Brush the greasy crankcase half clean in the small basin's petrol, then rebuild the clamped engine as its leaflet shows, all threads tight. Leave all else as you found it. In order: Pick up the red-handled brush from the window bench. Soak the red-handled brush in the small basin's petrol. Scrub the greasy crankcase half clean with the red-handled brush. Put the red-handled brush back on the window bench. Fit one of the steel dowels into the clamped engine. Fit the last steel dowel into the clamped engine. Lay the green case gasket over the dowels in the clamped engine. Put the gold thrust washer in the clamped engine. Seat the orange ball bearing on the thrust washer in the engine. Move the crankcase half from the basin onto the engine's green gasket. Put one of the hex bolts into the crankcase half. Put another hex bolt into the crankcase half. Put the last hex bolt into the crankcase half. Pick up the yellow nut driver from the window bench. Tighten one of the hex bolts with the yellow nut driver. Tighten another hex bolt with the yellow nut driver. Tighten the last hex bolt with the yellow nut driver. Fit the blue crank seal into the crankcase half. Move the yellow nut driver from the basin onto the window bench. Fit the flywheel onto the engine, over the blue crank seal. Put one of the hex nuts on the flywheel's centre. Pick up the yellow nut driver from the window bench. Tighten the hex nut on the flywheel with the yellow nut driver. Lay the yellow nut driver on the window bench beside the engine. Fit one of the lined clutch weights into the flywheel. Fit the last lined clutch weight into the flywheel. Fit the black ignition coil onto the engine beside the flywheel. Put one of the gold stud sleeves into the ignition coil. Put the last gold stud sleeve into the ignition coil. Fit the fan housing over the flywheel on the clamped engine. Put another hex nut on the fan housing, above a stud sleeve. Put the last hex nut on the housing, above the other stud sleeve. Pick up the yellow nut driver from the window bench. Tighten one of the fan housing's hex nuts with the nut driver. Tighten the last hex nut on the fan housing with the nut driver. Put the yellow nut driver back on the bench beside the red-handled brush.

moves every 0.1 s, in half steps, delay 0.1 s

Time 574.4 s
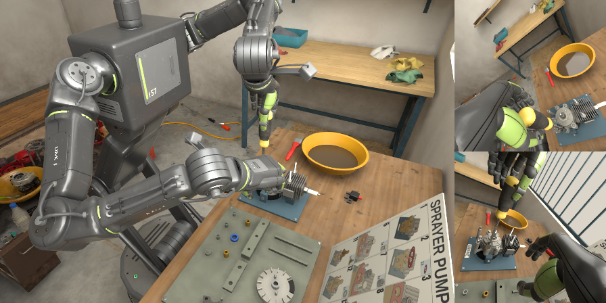C537 R519614372516594531583470547046t515516624i523577625m506577625r490540566l479539559e424605339 L524593408500600500467500406047t516484624i521422626m504423625r488422622l473420609e522532457

hold
Lt500495500i500506500m500505500r500505500l500504500
Lt500496500i500506500m500505500r500505500l500504500
Lt500497500i500506500m500505500r500505500l500504500
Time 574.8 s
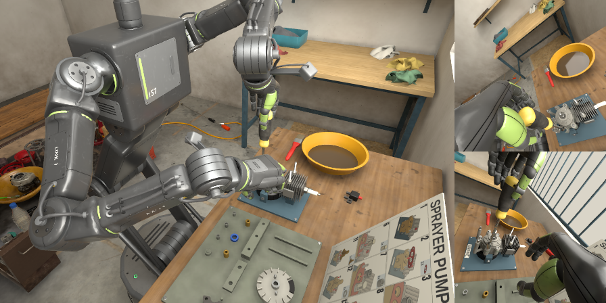C537 R519614372516594531583470547046t515516624i523577625m506577625r490540566l479539559e424605339 L524593408500600500466500406038t515480624i521428626m504427625r488427622l473424609e522532457

Lt500497500i500506500m500505500r500505500l500504500
Lt500496500i500506500m500505500r500505500l500504500
Li500506500m500505500r500505500l500505500
Lt500501500i500501499m500505500r500505500l500505500
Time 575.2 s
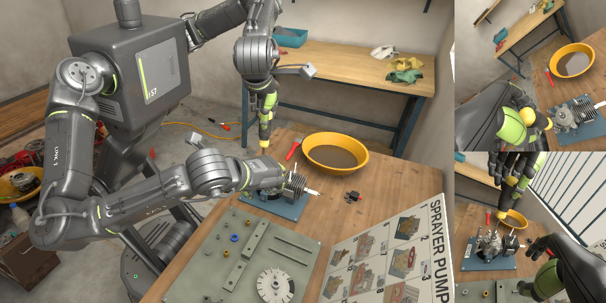C537 R519614372516594531583470547046t515516624i523577625m506577625r490540566l479539559e424605339 L524593408500600500466500406027t515476624i521435626m504434625r488434622l473429609e522532457

Lt500499500i500503499m500501500r500507500l500507500
Lt502480495i499511497m500503498l500508500
Lt504464487i499519493m500507496
L498498504500508500500t505457481i498524490m500511495
